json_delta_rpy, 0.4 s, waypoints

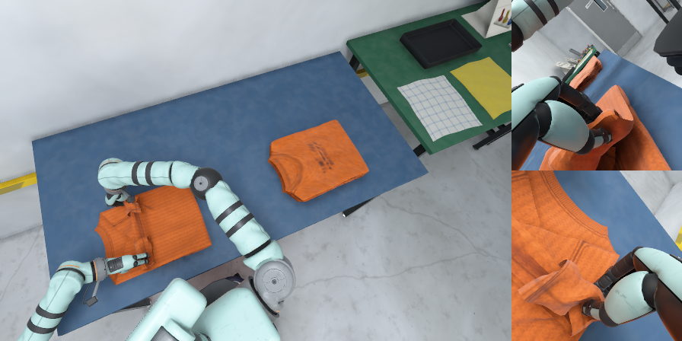R 599 30 872, -7 -32 -94, 18 93 -33, 3, tips 10 32 104, 14 47 104, 3 49 105. L 382 72 872, -8 -41 -91, 17 89 -42, 4, tips 11 -33 104, 17 -49 105, 3 -51 105. Base. Camera 137 -135 1821, 30 -28 -91, -57 -82 6

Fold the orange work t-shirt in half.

{"right": {"position": {"x": 3.0, "y": 14.9, "z": -24.0}, "rotation": {"roll": -0.8, "pitch": 0.0, "yaw": 0.0}, "grip": 0.00, "thumb": {"thumb_x": 6.7, "thumb_y": 27.2, "thumb_z": -14.1}, "index": {"index_x": 2.9, "index_y": -15.7, "index_z": -6.9}, "middle": {"middle_x": 0.7, "middle_y": -8.6, "middle_z": -4.1}}, "left": {"position": {"x": 1.4, "y": 16.1, "z": -24.0}, "rotation": {"roll": -0.1, "pitch": 0.1, "yaw": 0.0}, "grip": 0.00, "thumb": {"thumb_x": 5.0, "thumb_y": -27.1, "thumb_z": -14.0}, "index": {"index_x": 0.0, "index_y": 19.0, "index_z": -8.4}, "middle": {"middle_x": 1.0, "middle_y": 10.2, "middle_z": -4.2}}, "base": {"forward": 0.0, "left": 0.3, "turn_left": 0.0}}
